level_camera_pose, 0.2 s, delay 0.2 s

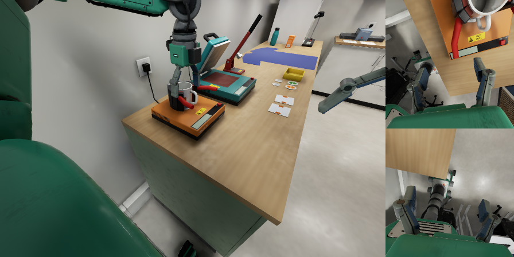R 271 133 158, 0 100 0, 80 0 -60, 116. L -21 209 439, 1 100 0, 66 -1 75, 91. Camera 419, 0 66 75, 100 0 0
R568533289500600500580500440116 L495552360501600500566499575091

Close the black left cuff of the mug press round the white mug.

R568533290500600500580500440116 L490542351500600500566500575116
